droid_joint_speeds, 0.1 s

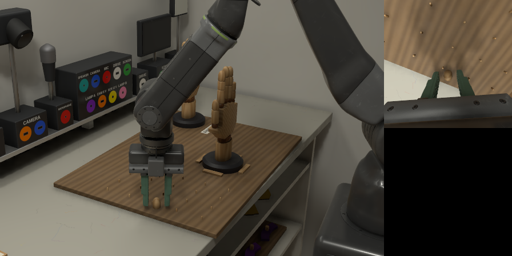R joints -20 46 97 0 37 -96, 510 97 32, 0 0 -100, -89 -45 0, 34. Torso joints 480. Base. Camera 55 940 585, 38 -85 -38, -91 -42 3

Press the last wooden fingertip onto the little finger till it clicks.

[0.00, 0.00, 0.00, 0.00, 0.00, 0.00, 1.00, 0.000, 0.000, 0.000, 0.00]
